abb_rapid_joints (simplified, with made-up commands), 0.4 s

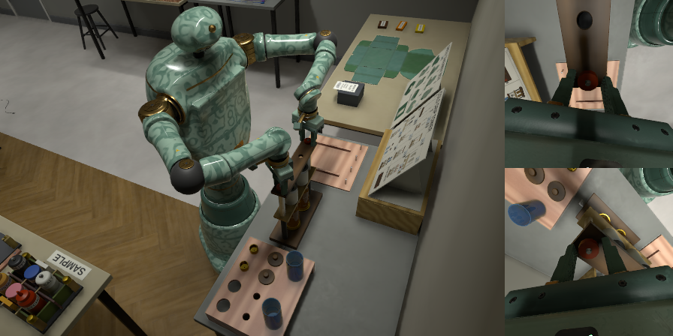R joints 99 35 -101 110 -119 97 -14, 423 -130 329, 0 0 -100, -86 50 0, 40. L joints 96 35 -98 116 119 -100 13, 394 119 328, 0 0 -100, -99 16 0, 40. Torso joints 397. Base. Camera 866 -772 1234, -46 53 -72, 82 56 -11
T_ROB_R: MoveAbsJ [98.7,34.9,-101.3,110.1,-119.1,96.5,-14.1], v10, fine, tool0;
T_ROB_R: g_MoveTo 39.7;
T_ROB_L: MoveAbsJ [96.1,34.7,-98.2,115.8,118.7,-99.9,12.6], v10, fine, tool0;
T_ROB_L: g_MoveTo 40.3;
Set_torso [397.4];
Set_base [0.0,0.0,0.0];

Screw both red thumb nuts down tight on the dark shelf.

T_ROB_R: MoveAbsJ [103.5,33.8,-107.0,110.2,-114.0,91.0,-63.8], v60, fine, tool0;
T_ROB_L: MoveAbsJ [102.7,33.4,-106.0,115.5,118.8,-91.9,59.8], v80, fine, tool0;
Set_base [0.0,0.1,0.0];
